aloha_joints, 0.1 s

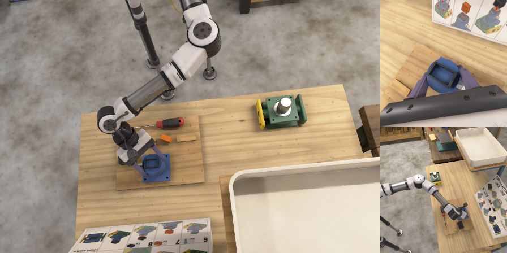R joints 3 87 97 80 129 91 -104, 805 -359 73, 58 19 -79, 31 -95 0, 67. Torso joints 666. Base. Camera 1072 -254 995, -34 6 -94, 43 90 -9
[0.047, 1.513, 1.700, 1.400, 2.254, 1.586, -1.810, 0.61, 0.666, 0.000, 0.000, 0.000]

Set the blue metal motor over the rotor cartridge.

[-0.004, 1.538, 1.685, 1.469, 2.243, 1.611, -1.812, 0.52, 0.666, 0.000, 0.000, 0.000]
